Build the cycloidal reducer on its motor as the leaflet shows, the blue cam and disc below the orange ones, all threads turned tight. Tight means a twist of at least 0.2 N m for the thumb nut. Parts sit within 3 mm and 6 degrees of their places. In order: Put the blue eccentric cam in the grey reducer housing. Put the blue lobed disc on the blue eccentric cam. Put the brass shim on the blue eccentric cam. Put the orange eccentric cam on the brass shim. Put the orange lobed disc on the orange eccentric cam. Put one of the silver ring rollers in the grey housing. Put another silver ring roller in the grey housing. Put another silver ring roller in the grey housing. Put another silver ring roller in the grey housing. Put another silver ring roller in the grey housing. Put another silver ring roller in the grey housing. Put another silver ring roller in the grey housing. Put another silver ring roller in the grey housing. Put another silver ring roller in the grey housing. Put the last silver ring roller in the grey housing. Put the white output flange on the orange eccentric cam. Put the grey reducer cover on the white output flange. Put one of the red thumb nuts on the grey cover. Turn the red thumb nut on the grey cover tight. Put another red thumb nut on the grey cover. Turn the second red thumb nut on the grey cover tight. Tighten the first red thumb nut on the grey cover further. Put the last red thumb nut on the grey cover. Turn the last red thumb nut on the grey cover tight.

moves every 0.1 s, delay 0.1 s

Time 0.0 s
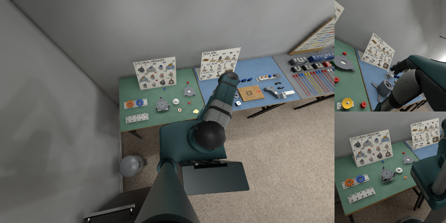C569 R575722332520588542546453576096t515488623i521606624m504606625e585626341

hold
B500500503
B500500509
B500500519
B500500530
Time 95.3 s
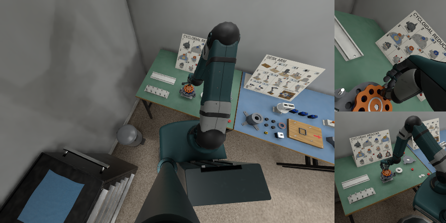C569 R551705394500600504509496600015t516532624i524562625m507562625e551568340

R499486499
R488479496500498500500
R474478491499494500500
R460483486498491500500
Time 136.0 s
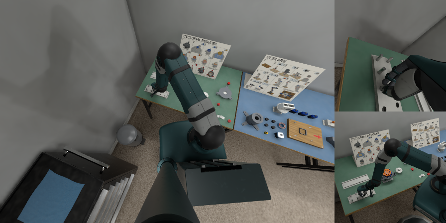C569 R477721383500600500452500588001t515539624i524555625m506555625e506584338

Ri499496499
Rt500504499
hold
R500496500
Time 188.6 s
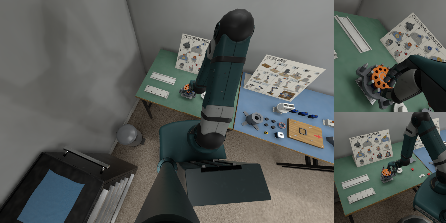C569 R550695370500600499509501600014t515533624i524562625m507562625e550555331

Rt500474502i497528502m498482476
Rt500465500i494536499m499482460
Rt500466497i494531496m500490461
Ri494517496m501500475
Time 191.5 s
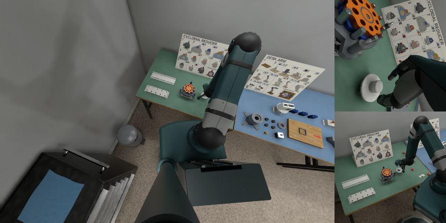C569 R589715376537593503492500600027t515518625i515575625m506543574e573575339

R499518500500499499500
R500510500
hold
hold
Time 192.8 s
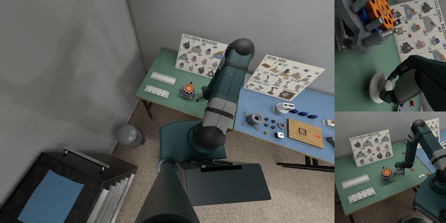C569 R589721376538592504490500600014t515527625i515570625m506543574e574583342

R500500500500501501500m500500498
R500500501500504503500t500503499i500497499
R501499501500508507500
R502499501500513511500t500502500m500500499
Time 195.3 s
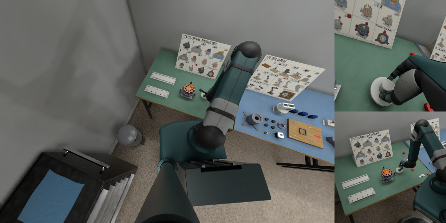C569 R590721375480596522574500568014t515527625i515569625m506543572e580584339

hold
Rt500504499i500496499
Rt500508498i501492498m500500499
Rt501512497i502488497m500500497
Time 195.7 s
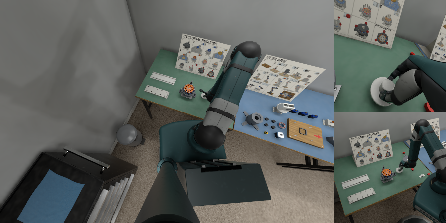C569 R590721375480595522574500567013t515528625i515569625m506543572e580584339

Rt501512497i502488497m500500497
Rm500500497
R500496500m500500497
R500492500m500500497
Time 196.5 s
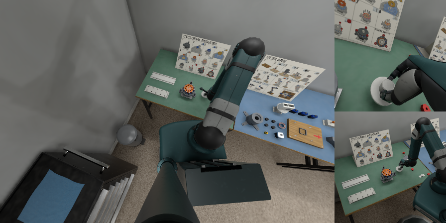C569 R589715375480595522573500568012t515529624i516568625m506544565e579579338

R478455504500494500500
R473452505500493500500t502512497m500501499
R469453507500493500500
R466458508500492501500
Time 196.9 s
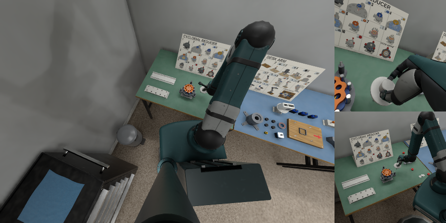C569 R580697377479596520568499573013t515529624i516568625m506545563e571563332

R457472509500489500500
R449488511500487500500
R447503511499487500500
R453511510500489501500
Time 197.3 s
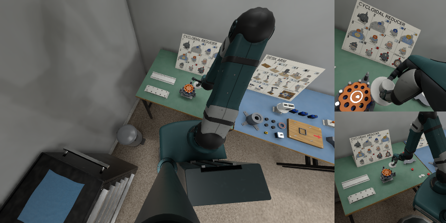C569 R563687380476596517556499583013t515529624i516568625m506545563e559552326

R468516506500492501500
R482517503
R493511502
hold
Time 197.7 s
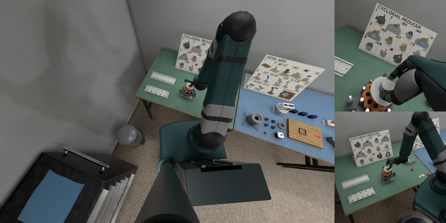C569 R552693382474596514548500588013t515529624i516568625m506545563e553557332

hold
hold
R500501500
R500503500500501501500
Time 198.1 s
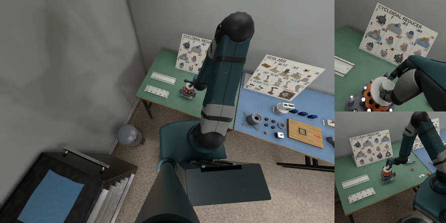C569 R551694382474595514548500588013t515529624i516568625m506545563e553558332

R501505500
R501505500499502502500
R501505500
R501506500500501501500
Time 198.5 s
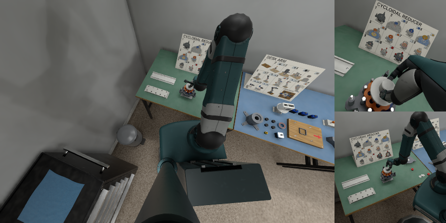C569 R551695382472595514550502587013t515529624i516568625m506545563e553559334

R500506500
R500505500
R500504500
R501504500
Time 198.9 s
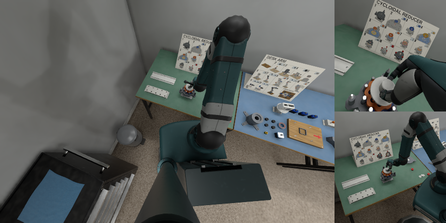C569 R551698382472595514550502587013t515529624i516568625m506545563e553561335

R500505500
R500506500
R500506499
R500506500
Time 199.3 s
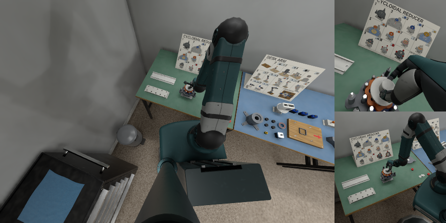C569 R551700382472595514550502587013t515529624i516568625m506545563e553563337

R500506500
R500506500
hold
hold
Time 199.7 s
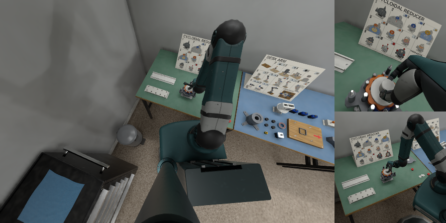C569 R551702382472595514550502587013t515529624i516568625m506545563e553565338

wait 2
Rt501509498i501491498
Rt500504499i500497499
Rt500499500i500501500
Rt500497500i500503500
Rt500495500i500505500
Rt500489500i500509500m500499504
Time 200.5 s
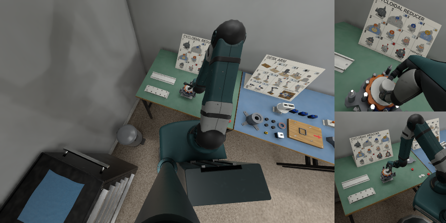C569 R551702382472595514550502587017t515526624i516571625m506545563e553565338

Rt500491500i500505500m500498507
Rt500495500m500498508
Rm500500506
Rm500500504
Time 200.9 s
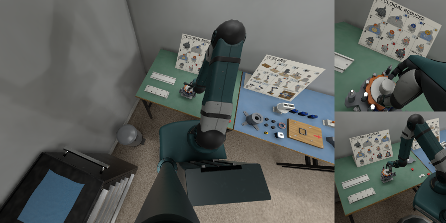C569 R551702382472595514550502587027t515518624i515577625m506543571e553566338

R501500501
R501498501
R501494500m500500501
R500490500
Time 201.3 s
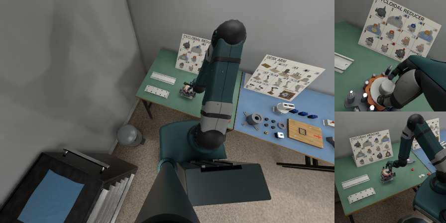C569 R552702383472595514550502587027t515518624i515577625m506543574e553565338

R500487500
R500486500
R500486500
R500491500
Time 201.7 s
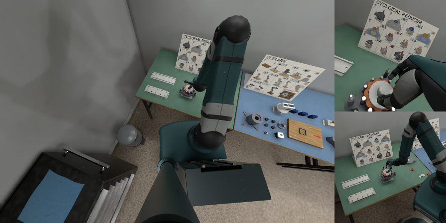C569 R552697383472595514550501586027t515518624i515577625m506543574e553561335

R500496500
hold
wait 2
Rt500495501i500507500m500501504
Rt499478500i501525497m499510522
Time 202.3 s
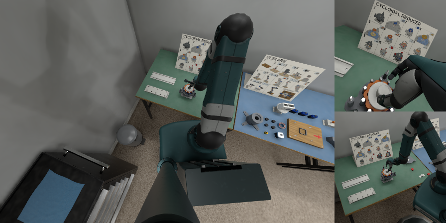C569 R552695383472595514550502586027t515518624i515577625m506543574e553559333

Rt498462494i503539491m497542540
Rt500456485i505542484m498573532
Rt500467483m499572512
Ri503515490
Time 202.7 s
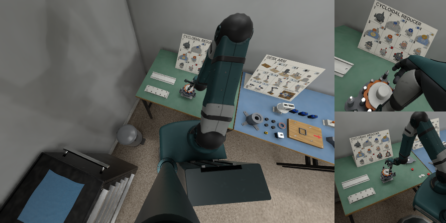C569 R552695383472595514550502587096t514482620i518614617m504581615e553559333

Rt501494493m500521492
Rt501497497m500509496
Rt501502502i500496504m500498504
R506500500499499498500t500504504m500496504
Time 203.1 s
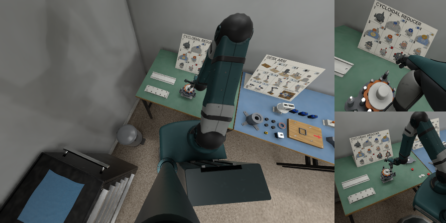C569 R552695383472595514550502587096t515464607i521629607m504629609e553559333

R513500500497497496500i500495504m500495504
R525499501495495492500t500505503i500495504m500496503
R534499501494492489500t500504503i500496503
R540499501494489486500
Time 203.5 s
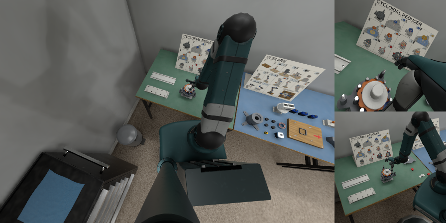C569 R557695383477597510547502588096t515468611i521624612m504624614e556558332

R541499501495488485500t500502502m500499501
R541499501495488485500i500497502m500498501
R541499500496487485500t500499499i500500501m500499500
R541499500496487485500t500501500i500498501m500498500
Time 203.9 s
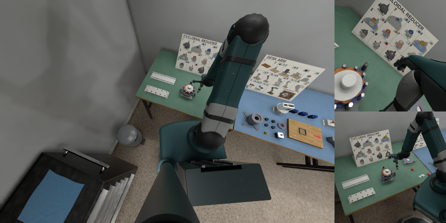C569 R573695383496600500532501595096t515472614i521620615m504621616e563558330

R541500499497487485500t500501500i500501499m500501500
R541503499498488484500m500501500
R542506499499488484500
R543509500499489484500
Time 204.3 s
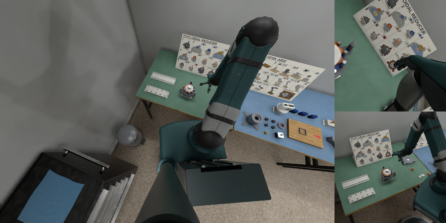C569 R590695383518598497515500599096t515473614i521620615m504621616e570559329

R544513499499489483500
R545517499500490482500
R546521498500491482500
R548523499501493481500
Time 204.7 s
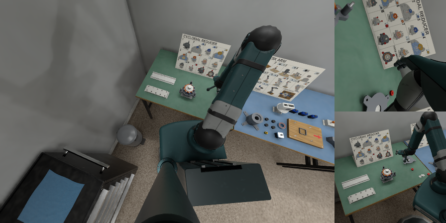C569 R609700383541591500499500600096t515473614i521621615m504621616e578566331

R549524499502494481500
R548524499502495481500
R545524498502496482500
R532523499502498487500
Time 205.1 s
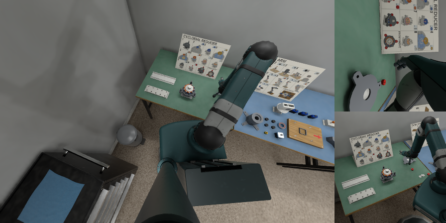C569 R629709383563578506490500599096t515473614i521621615m504621616e589580333

R517520499501499493500
R505512500
R501504500
hold
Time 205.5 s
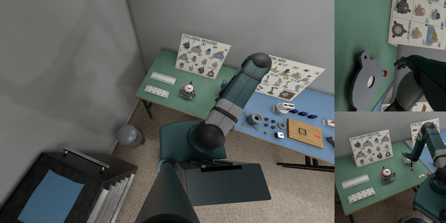C569 R638716383572569509488500599096t515473614i521621615m504621616e594591333

hold
R500506500
R500513500
R500521500
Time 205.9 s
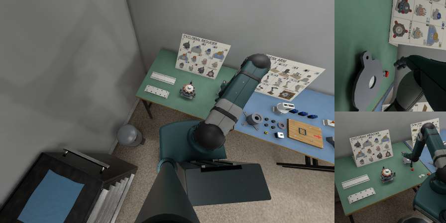C569 R638718383572569509488500599096t515473614i521621615m504621616e594592334

R500525500
R500523500
R500517500
R499509500
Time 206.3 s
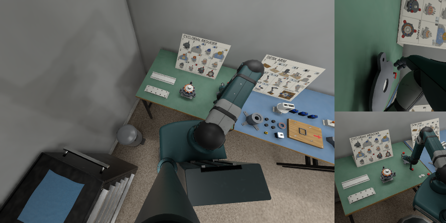C569 R638727383572569509488500599096t515473614i521621615m504621616e595601335

hold
hold
R500500500
Rt500502502i500495503m500495503
Rt500505503
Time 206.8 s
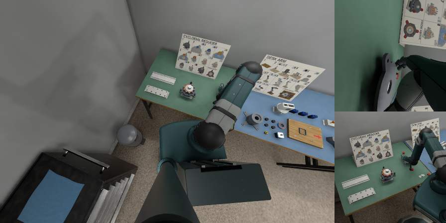C569 R638729383572569509488500599096t515473614i521621615m504621616e595603335

Ri500496503m500495503
Ri500497502m500496503
Ri500497502m500496503
Rt500501501i500496503m500496503
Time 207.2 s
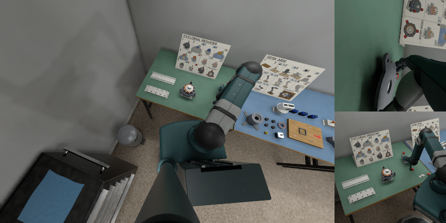C569 R638729383572569509488500599096t515478617i521615618m504615620e595603335

Rt500502502m500495503
Rt500503502i500496503m500495503
Rt500503502i501500500m500495503
Rt500501500i500497502m500498501
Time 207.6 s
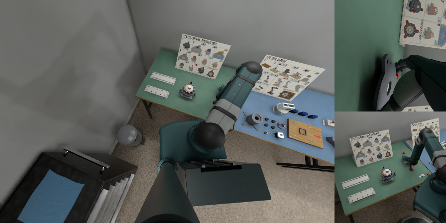C569 R638729383572569509488500599096t515480619i521612621m504610624e595603335

Rt500502500i500496502
R500500500500501502500i500495502
R501500500500503506500
R502499500499506510500
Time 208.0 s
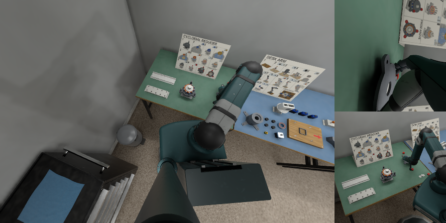C569 R638729383571570508489500599096t515480618i521611622m504609624e595603335

R502498501499509514500
R502498501500511516500
R502498502500512517500
R502498502501513516500
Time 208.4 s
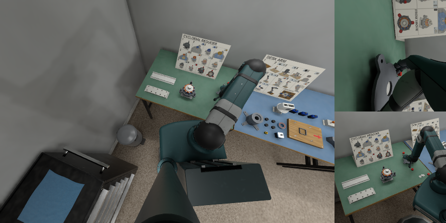C569 R638729383556583499502499600096t515480618i521610622m504609624e596599334

R502499501501514516500
R502499501502515515500
R502498501503515514500
R502499501504515513500
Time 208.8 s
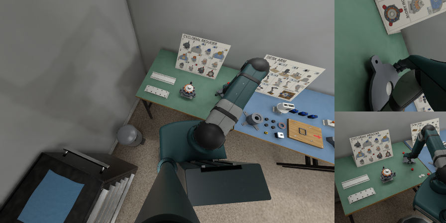C569 R638729383535593492522500598096t515480618i521610622m504609624e597597333

R502499501504514511500
R501500500503511509500
R501500500502508506500
R500500500
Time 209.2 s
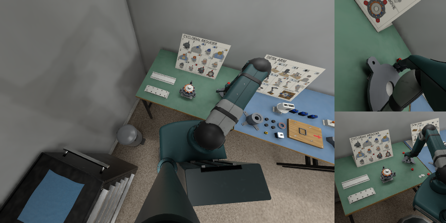C569 R638729383520598492539500592096t515480618i521610622m504609624e597596332

hold
R499500500500500500500
hold
R500500500t500504501m501498500
Rt500508503i499496502m501496501
Rt500512504i499493502m501494501
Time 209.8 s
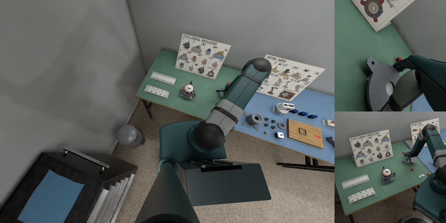C569 R638729383518598492541500591096t515480618i521610622m504609624e597596332

Rt500512504i499491503
R500499500m501493501
R500496500i498490503
R499492500m501492501
